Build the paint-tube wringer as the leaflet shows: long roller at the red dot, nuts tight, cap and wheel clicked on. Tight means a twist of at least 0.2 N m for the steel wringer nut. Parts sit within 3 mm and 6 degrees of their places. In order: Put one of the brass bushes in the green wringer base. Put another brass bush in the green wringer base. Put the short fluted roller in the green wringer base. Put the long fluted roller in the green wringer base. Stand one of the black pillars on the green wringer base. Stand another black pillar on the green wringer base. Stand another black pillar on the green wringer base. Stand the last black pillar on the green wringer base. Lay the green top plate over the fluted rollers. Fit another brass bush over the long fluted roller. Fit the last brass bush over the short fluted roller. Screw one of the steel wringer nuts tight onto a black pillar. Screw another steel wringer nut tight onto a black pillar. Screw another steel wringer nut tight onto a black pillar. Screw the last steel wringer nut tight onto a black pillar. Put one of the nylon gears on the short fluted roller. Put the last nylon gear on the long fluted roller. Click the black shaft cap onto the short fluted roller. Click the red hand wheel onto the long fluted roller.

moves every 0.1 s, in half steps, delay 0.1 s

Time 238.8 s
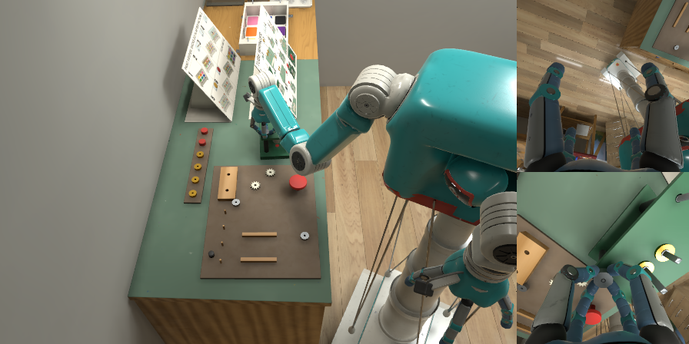C551 R487764510500600499599500483019t500484623i517500623m500517622r484500623e520729449 L567666317500600500412500548126t500573623i573500623m500427623r427500623e637629302

R497492501502604501500
R499492502502564501500
R499492502502524501500
hold
hold
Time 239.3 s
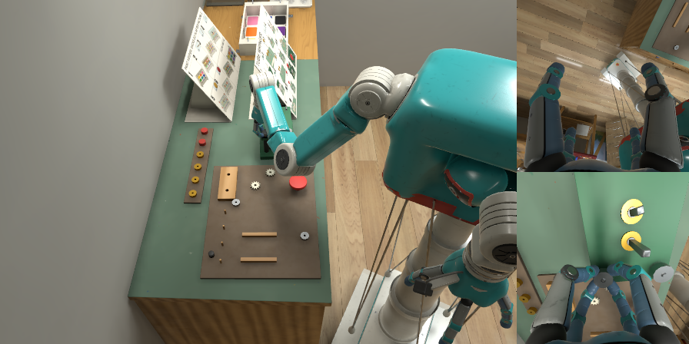C551 R487764510500600499565500424019t500484623i517500623m500517622r484500623e510724443 L567666317500600500412500548126t500573623i573500623m500427623r427500623e637629302

R499492502500496500500t500509496i487500494m500488494r513500493
R499492502500492500500t500499500i499500500m500499500r501500500
R499492502500480500500t500498500i501500500m500501500r499500500
R500494500500464500500t500497500i502500500m500502500r498500500
R500496500500432500500t500497499i503500499m500503499r496500499e534520518
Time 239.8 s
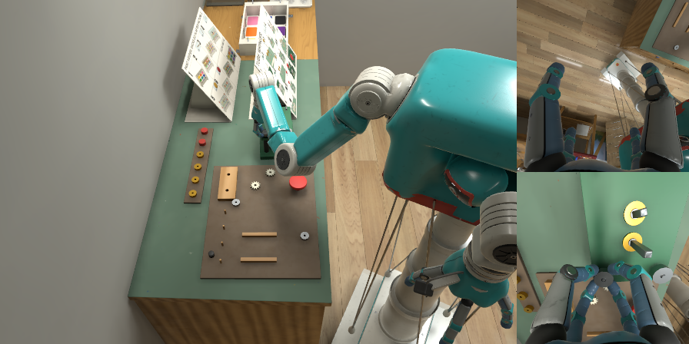C551 R487763510500600500570500429023t500482623i519500624m500519623r483500623e511724444 L567666317500600500412500548126t500573623i573500623m500427623r427500623e637629302

R499498502500404500500t500495500i505500499m500505499r493500499
R502500501500392500500t500495500i505500499m500506500r494500500
R502500501500390500500i503500500
R502498501498388499500m500502500
R502498501498388499500e555512543
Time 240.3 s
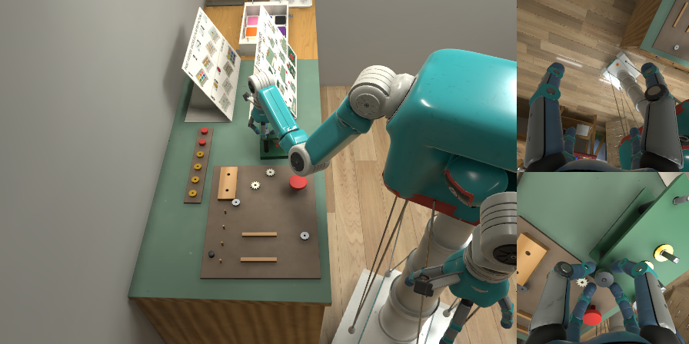C551 R487763510500600500600500504035t500476623i524500623m500525623r477500623e522730450 L567666317500600500412500548126t500573623i573500623m500427623r427500623e637629302

R502500501498388499500m500499500
R502500501500388500500
R500498500500388500500r499500500
R500498500498388499500
R502498501498388499500
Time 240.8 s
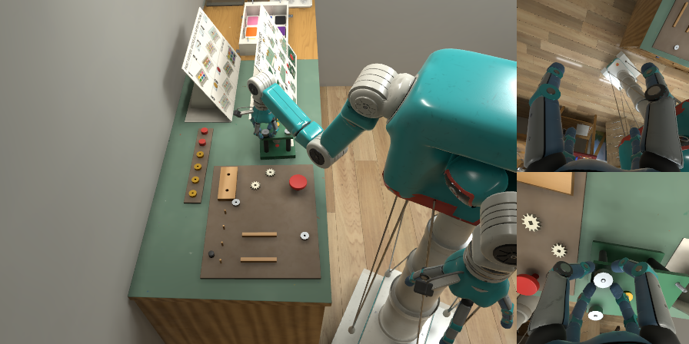C551 R487763510500600501547499588035t500476623i525500623m500524623r476500623e536731461 L567666317500600500412500548126t500573623i573500623m500427623r427500623e637629302

R501498503498388499500
R501498503498388499500
R500500500498390499500
R500498500500390500500
R502498501500388500500
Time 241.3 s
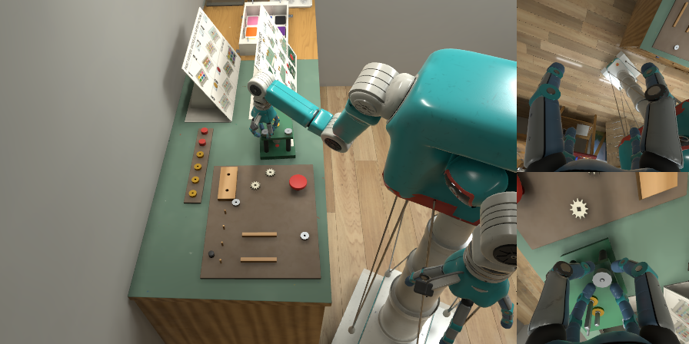C551 R487763510500600500448500586035t500476623i525500623m500524623r475500623e547728474 L567666317500600500412500548126t500573623i573500623m500427623r427500623e637629302

R502498501498388499500
R500498500498388499500
R499498502498388499500
R502498501498388499500
R502498501498390499500e515468538
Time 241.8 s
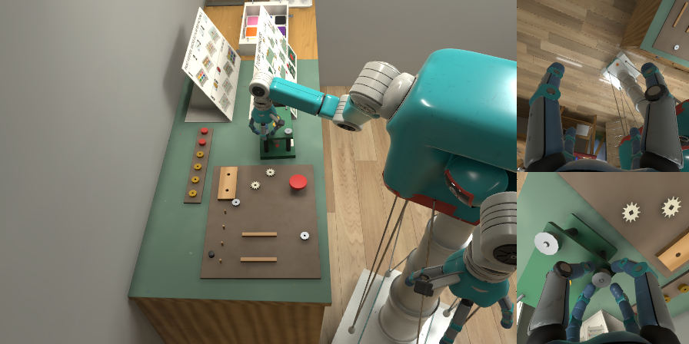C551 R487763510500600500400500498035t500476623i525500623m500524623r475500623e555720487 L567666317500600500412500548126t500573623i573500623m500427623r427500623e637629302

R500496500498388499500
R500498500500388500500
R501498503500388500500
R502498501498388499500e505464531
R502498501499388497500
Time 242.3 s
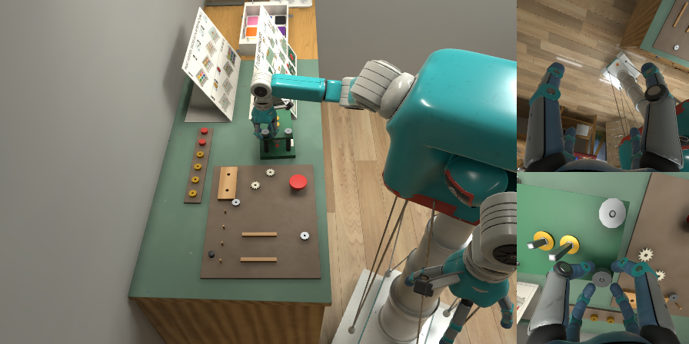C551 R487763510500600500441500419035t500476623i525500623m500524623r475500623e559710498 L567666317500600500412500548126t500573623i573500623m500427623r427500623e637629302

R500498500498388499500
R500496500498396499500e501466527
R500498500500434500500
R500498500
R502498501500496500500
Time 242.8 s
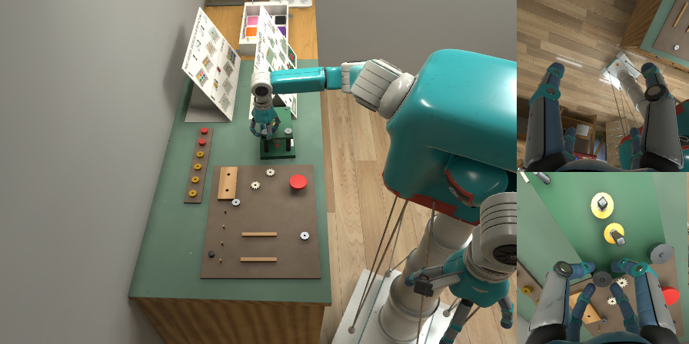C551 R487763510500600500537500407035t500476623i525500623m500524623r475500623e559702505 L567666317500600500412500548126t500573623i573500623m500427623r427500623e637629302

hold
hold
R499498502500502500500t500504500i496500500m500497500r504500500
Ri495500500m500496500
R500498500500504500500t500504500r504500500
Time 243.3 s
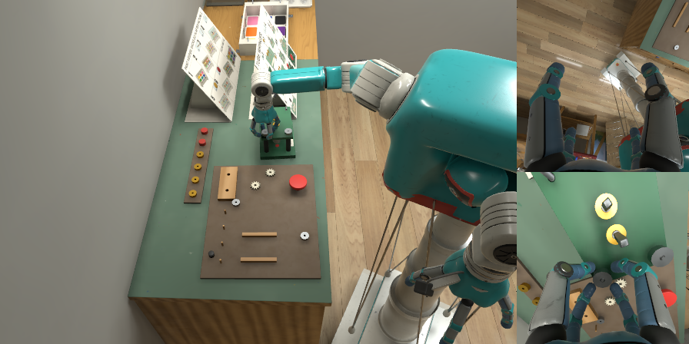C551 R487763510500600500538500407032t500477623i523500623m500523623r477500623e559702505 L567666317500600500412500548126t500573623i573500623m500427623r427500623e637629302

R500498500500508500500t500504500i495500500m500496500r505500500
R500498500500512500500t500504500i495500500m500496500
R502498501500518500500t500502500i495500500m500496500r505500500
R500498500500534500500t500499500i500500499m500496500r505500500
R500498500499552502500t500503499i495500498m500496499r505500498
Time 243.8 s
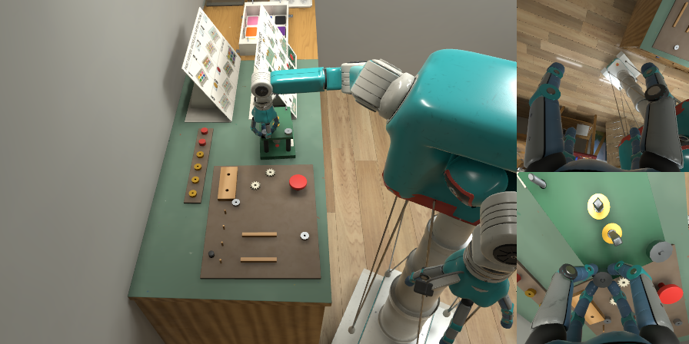C551 R487763510500600500529500404024t500481623i518500624m500519623r481500623e559702504 L567666317500600500412500548126t500573623i573500623m500427623r427500623e637629302

R500498500501576503500t500510495i487500493m500488494r513500493
R500498500502598501500t500513494i481500491m500484491r517500490e498536471
R500496500500606500500i483500491
R500496500500608500500
R500496500502610501500t500512494i482500491m500485492r517500491e491540463
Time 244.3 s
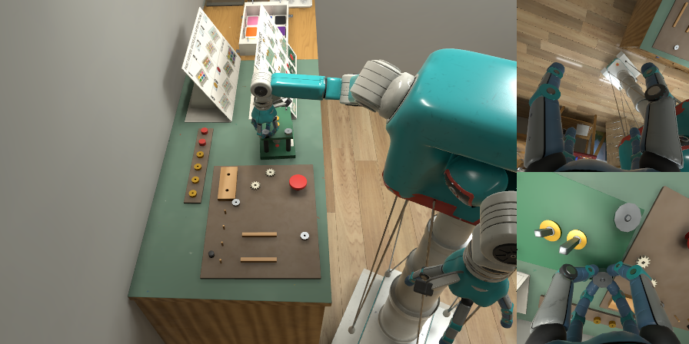C551 R487763510500600500457500410020t500483623i517500622m500516622r484500623e558710498 L567666317500600500412500548126t500573623i573500623m500427623r427500623e637629302

R500496500502610501500
R500496500501610503500
R500496500501610503500t500514493i480500489m500482490r520500489
R500494500502608501500e479534455
R500494500500608500500i479500488m500481489r520500488
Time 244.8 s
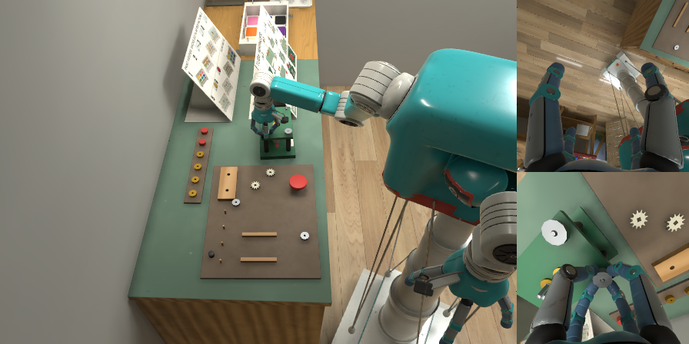C551 R487763510500600500401500489020t500483622i516500622m500516622r484500623e556719488 L567666317500600500412500548126t500573623i573500623m500427623r427500623e637629302

R498494499499608502500t500516492i477500487m500479488r522500487
R498494499501608503500
R499494497502610501500
R498494499502610501500
R498494499502608501500
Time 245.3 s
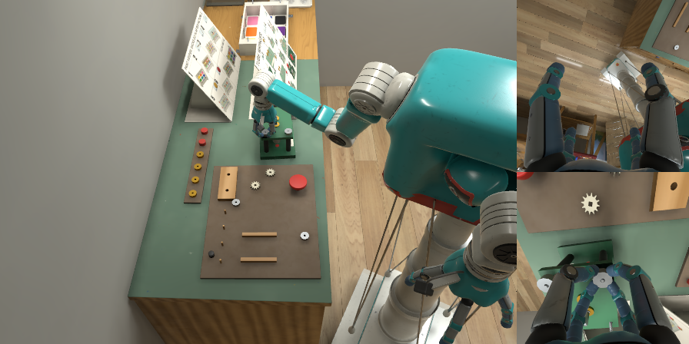C551 R487764510500600500437500578019t500483623i516500622m500516622r483500623e549727476 L567666317500600500412500548126t500573623i573500623m500427623r427500623e637629302

R498494499502608501500
R498494499502608501500
R498494499501610503500
R498492499501608503500
R496492498502608501500
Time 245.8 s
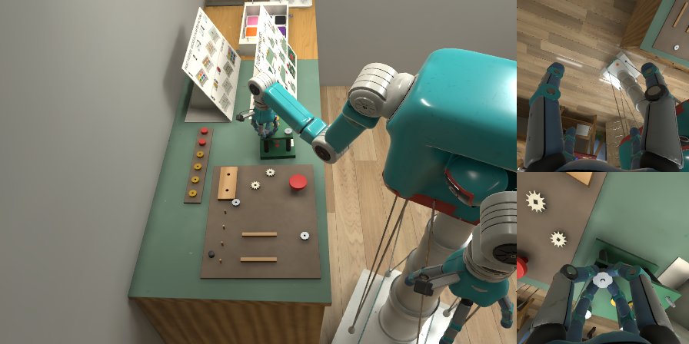C551 R487764510500600500533500594019t500483623i516500622m500516622r484500623e539731464 L567666317500600500412500548126t500573623i573500623m500427623r427500623e637629302

R496494498502608501500
R496492498502610501500
R496492498502610501500
R496492500502608501500t500515491i477501486m499479487r522501487
R497492501502606501500i477501486m499479487r522501487
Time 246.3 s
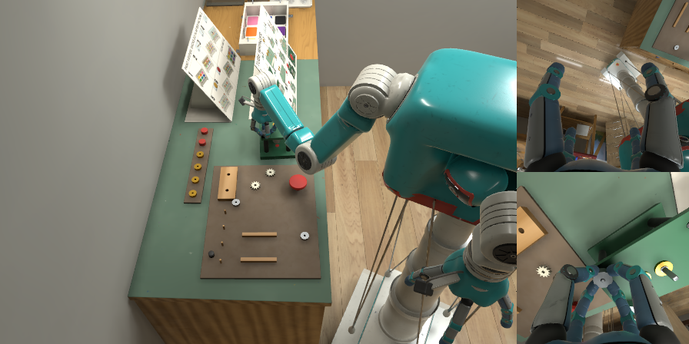C551 R488764510500600500599500512019t500484623i516500623m500516622r484500623e526730453 L567666317500600500412500548126t500573623i573500623m500427623r427500623e637629302

R497492501502608501500i477501486m499479487r522501487
R497492501502610501500i477501486m499479487r522501487
R497492501502602501500i477501486m499479488r522501487
R497492501502564501500i477501486m499479488r522501487
Ri477501486m499479488r522501487
